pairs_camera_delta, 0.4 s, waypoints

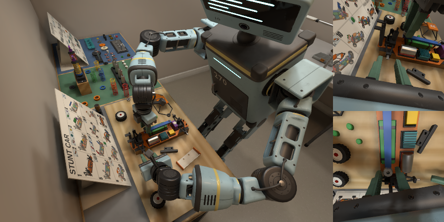R -97 77 794, -4 68 73, 65 58 -50, 32. L -80 185 716, -42 -19 88, 88 -32 35, 30. Base. Camera 742, 4 -68 -73

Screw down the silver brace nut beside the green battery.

R: position x=+0 y=+3 z=+3 rotation rx=+1.5 ry=-26.6 rz=-28.6 | L: position x=+0 y=+0 z=+0 | base forward=+0 left=+0 turn_left=+0.0
